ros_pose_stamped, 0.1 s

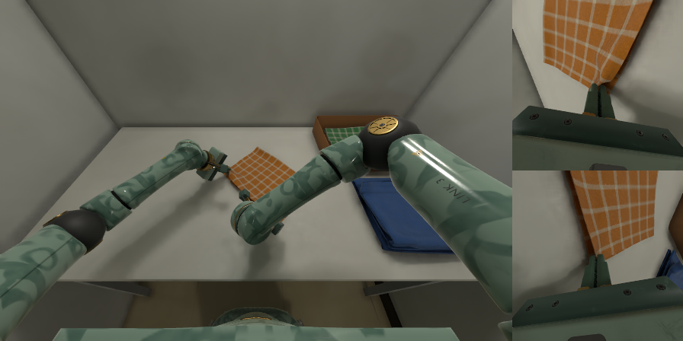R 403 -63 30, 44 -34 -83, 60 -57 56, 2. L 611 119 31, 43 -40 -81, -60 54 -58, 3. Base. Head 0 49. Camera 152 0 552, 66 0 -75, 0 -100 0
right_pose: {position: {x: 0.4032, y: -0.0629, z: 0.0302}, orientation: {x: 0.876, y: 0.384, z: 0.140, w: 0.256}}
right_gripper: {position: 0.0018}
left_pose: {position: {x: 0.6114, y: 0.1192, z: 0.0306}, orientation: {x: -0.387, y: 0.870, z: -0.282, w: 0.121}}
left_gripper: {position: 0.0026}
base: {forward: 0.0000, left: 0.0000, turn_left: 0.000}
head: {pan: -0.001, tilt: 0.850}

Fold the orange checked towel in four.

right_pose: {position: {x: 0.4036, y: -0.0627, z: 0.0296}, orientation: {x: 0.874, y: 0.384, z: 0.142, w: 0.262}}
right_gripper: {position: 0.0158}
left_pose: {position: {x: 0.6119, y: 0.1192, z: 0.0310}, orientation: {x: -0.387, y: 0.870, z: -0.282, w: 0.121}}
left_gripper: {position: 0.0156}
base: {forward: 0.0001, left: 0.0001, turn_left: 0.000}
